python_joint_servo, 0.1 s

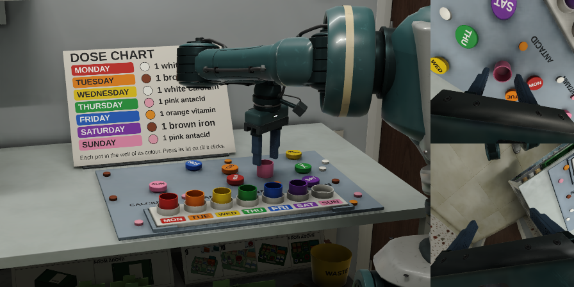R joints 95 40 -84 114 -83 96 -105, 396 -129 239, 0 0 -100, 0 100 0, 110. L joints 74 55 -89 85 -98 77 -97, 499 338 56, 1 0 -100, -79 61 -1, 54. Torso joints 413. Base. Camera -1117 333 641, 94 7 -32, 8 -100 1
right.servo_j([1.653, 0.694, -1.471, 1.994, -1.450, 1.684, -1.831])
right.gripper.move(0.110)
left.servo_j([1.287, 0.961, -1.552, 1.484, -1.719, 1.336, -1.692])
left.gripper.move(0.054)
torso.move(0.413)
base.move(0.000, 0.000, 0.000)

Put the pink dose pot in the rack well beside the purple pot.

right.servo_j([1.653, 0.694, -1.470, 1.995, -1.450, 1.684, -1.831])
left.servo_j([1.266, 0.951, -1.557, 1.468, -1.728, 1.311, -1.695])
